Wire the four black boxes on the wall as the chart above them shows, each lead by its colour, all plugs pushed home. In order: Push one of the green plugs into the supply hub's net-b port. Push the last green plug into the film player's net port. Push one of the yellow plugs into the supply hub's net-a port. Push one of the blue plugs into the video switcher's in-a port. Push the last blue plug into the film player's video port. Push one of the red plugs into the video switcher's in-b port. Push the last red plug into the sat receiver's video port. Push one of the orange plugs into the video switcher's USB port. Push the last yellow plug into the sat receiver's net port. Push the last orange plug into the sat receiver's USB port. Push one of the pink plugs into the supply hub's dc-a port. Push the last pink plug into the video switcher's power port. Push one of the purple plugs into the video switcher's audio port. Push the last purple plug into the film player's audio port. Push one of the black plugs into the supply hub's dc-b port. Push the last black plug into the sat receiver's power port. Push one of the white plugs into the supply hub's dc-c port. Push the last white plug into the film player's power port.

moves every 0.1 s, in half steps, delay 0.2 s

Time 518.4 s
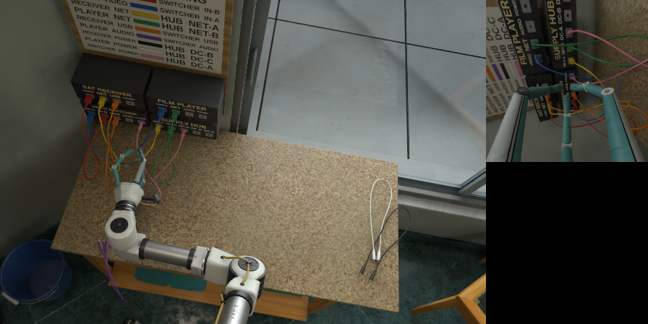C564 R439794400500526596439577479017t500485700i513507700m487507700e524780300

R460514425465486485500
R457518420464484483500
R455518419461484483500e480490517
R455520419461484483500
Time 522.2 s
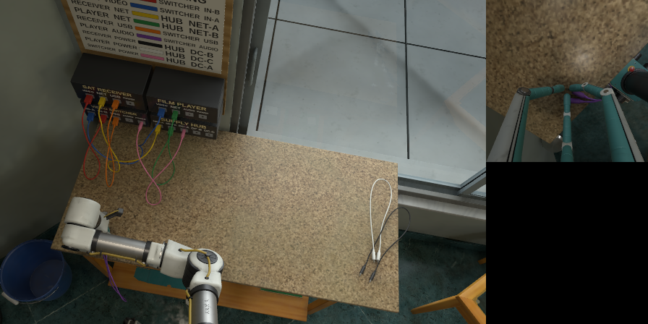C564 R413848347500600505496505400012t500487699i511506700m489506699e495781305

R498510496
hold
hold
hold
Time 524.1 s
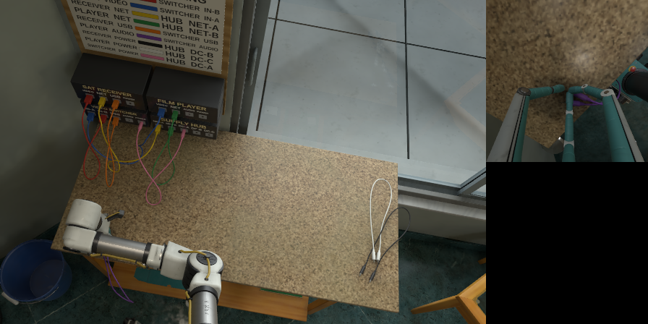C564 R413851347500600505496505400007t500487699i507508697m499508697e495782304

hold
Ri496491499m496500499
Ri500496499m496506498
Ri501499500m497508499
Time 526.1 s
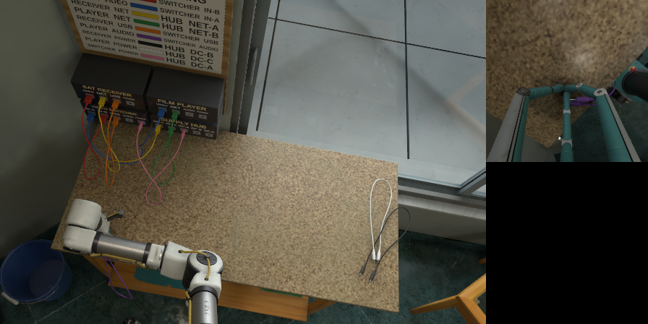C564 R413851347500600505496505400003t500487699i505498699m495503700e495782304

Ri500503500m499501500
Ri501505500m501499500
Ri501506500m501498500
Ri502505501m502496501
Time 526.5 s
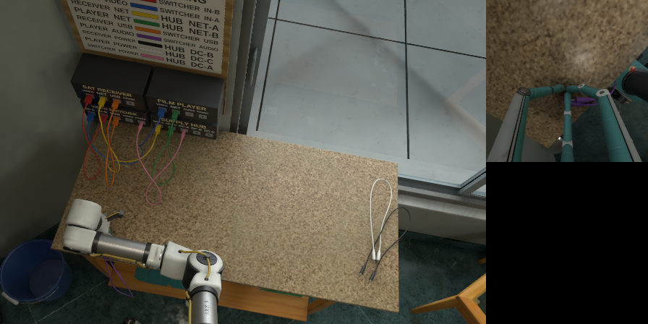C564 R413851347500600505496505400005t500487699i505502699m493505699e495782304

hold
Ri501499501
Ri500495501
Ri499492500m500500499
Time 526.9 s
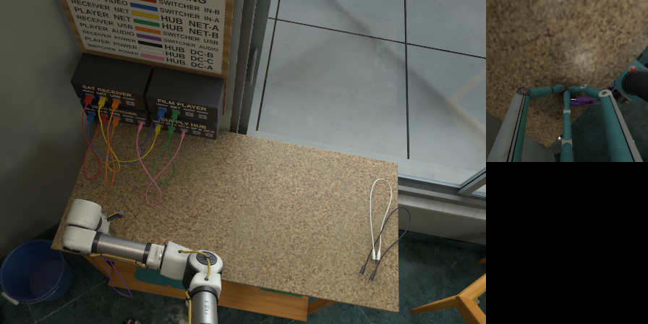C564 R413850347500600505496505400006t500487699i506507700m495503700e495782304

Ri498490500
Ri498490499m500502499
Ri498495499
Ri499502498
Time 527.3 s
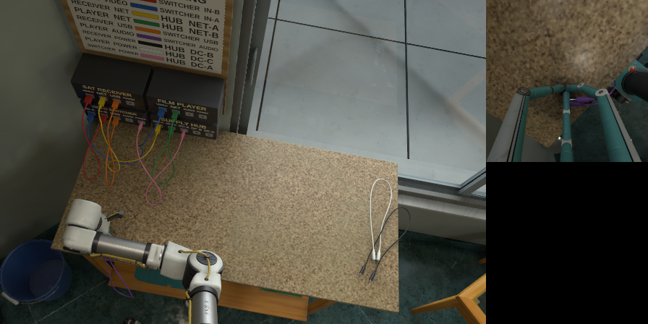C564 R413850347500600505496505400004t500487699i505499700m494502699e495782304

R499498499i500509498
R499494499i501509499
R499488499500498500500i501505501m500499501
R497478497503496500500i500500501
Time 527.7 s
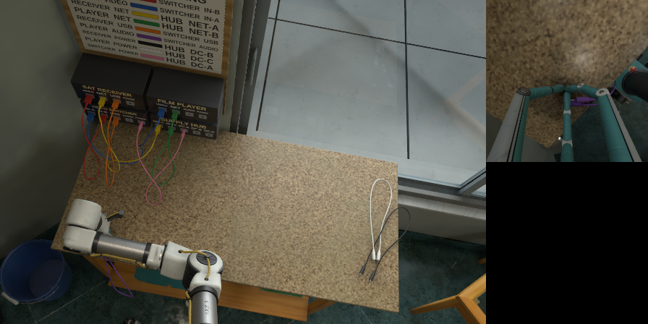C564 R413851347500600505496505400004t500487699i505502698m494504699e495782304

R498470493507494501500
R498462487516490504500
R498458482523484505500
R497460473529478507500e542510490
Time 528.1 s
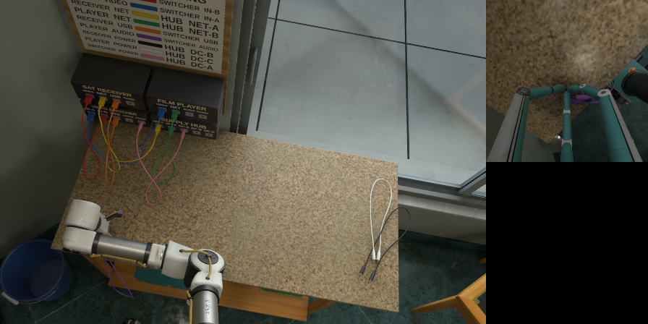C564 R413847346500600508498508400005t500487699i506504699m494503700e496781305

R498468466531474507500
R499482456534474507500
R501494452534474507500
R502502448534474507500
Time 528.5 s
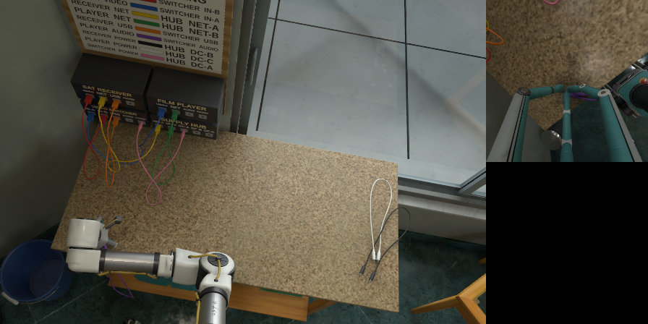C564 R412840343493597525511525404005t500487699i506504699m494503700e504783303

R502506448536472508500
R500506446536472508500
R500508446536472508500
R500508449533474508500
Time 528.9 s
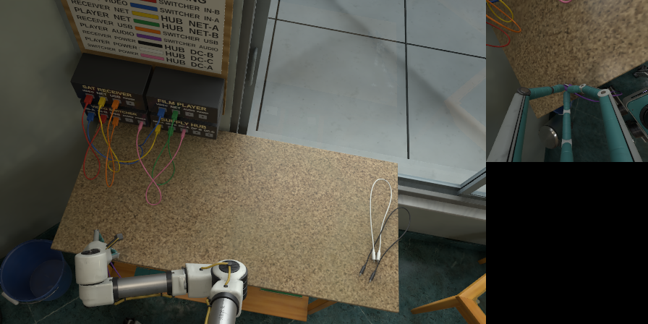C564 R412840336483589543524546414005t500487699i506504699m494503700e513785299

R501508452531476507500
R501506460526480507500
R500504470520484505500
R498502482
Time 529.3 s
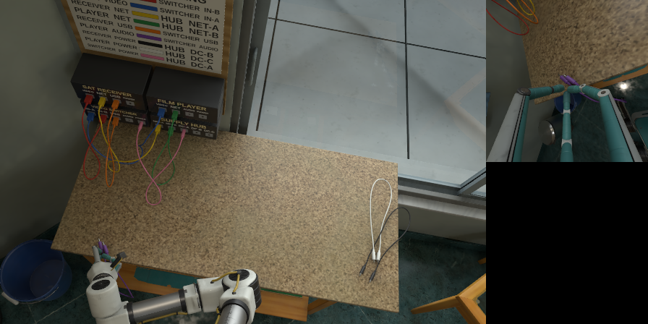C564 R412841328471578556533563430005t500487699i506504699m494503700e522788294

hold
hold
R499498499
hold
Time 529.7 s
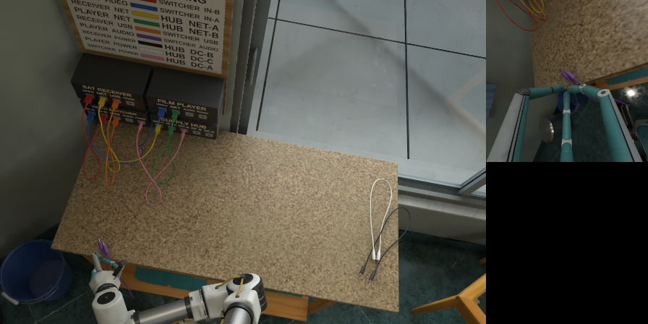C564 R412841325467573559536568436005t500487699i506504699m494503700e525789291

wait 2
R499500501t500498500i507504500m493505499
R500502506t500494500i511506500m489507499
R501502511499502499500t500494500
R501504514
R502504515497504497500
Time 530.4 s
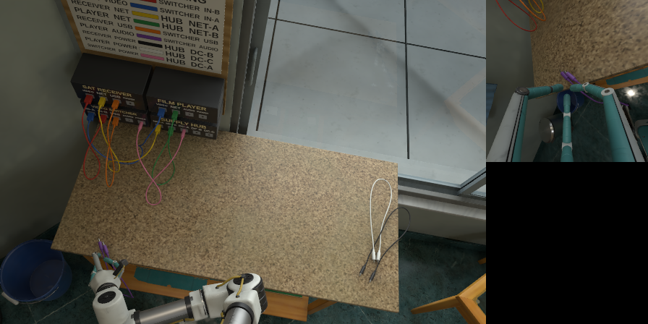C564 R412841326467573559536568436020t500483699i514508699m486508699e526789291

R504506517
R504506517497504497500
R502510515
R499514513
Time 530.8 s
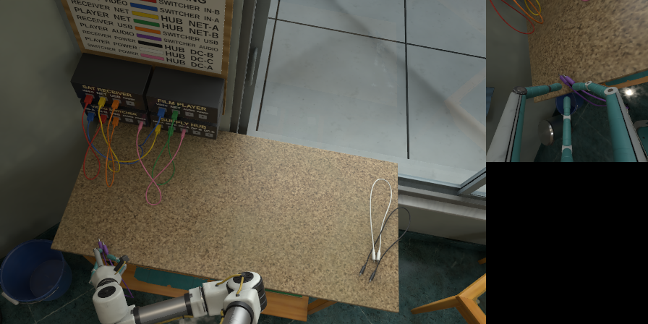C564 R413842329469575559535567434026t500481699i517510699m483510699e525788292

R498518509
R497518506
R496518502
R496518502
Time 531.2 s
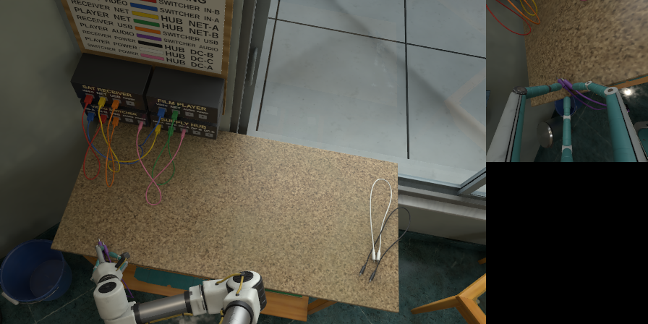C564 R414845331470575558535566433026t500481699i517510699m483510699e525788292

R496518502
R496514502
R497508500
hold
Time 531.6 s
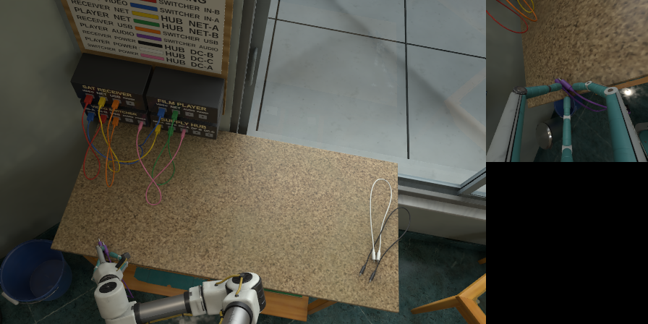C564 R413849332470575559535566433026t500481699i517510699m483510699e525789292

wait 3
Ri500501501
hold
hold
Ri495498500
R497500500i492497500
Ri491496500
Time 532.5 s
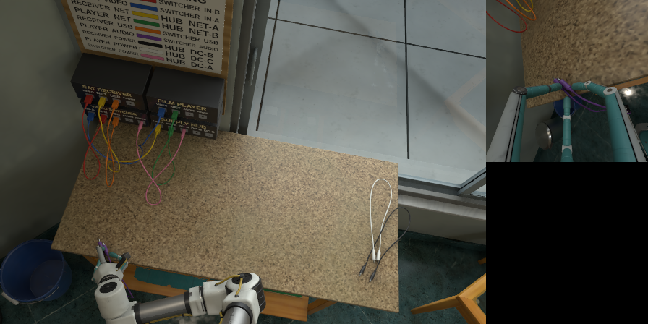C564 R413849332470575559535566433025t500481699i516509699m483510699e525789291

Ri498499500
Ri503501500
Ri505502500
hold
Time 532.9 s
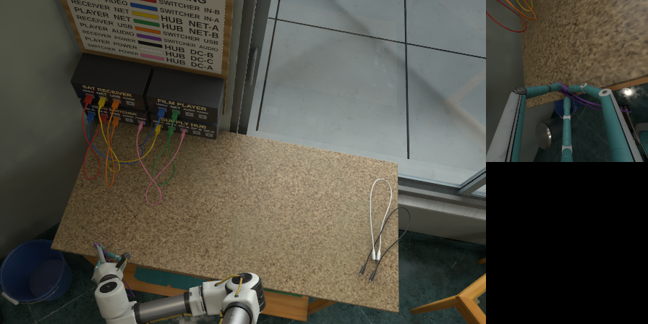C564 R413850332470575558535566433020t500481699i509506700m483510699e525789292

hold
hold
hold
Ri495497500m512493500
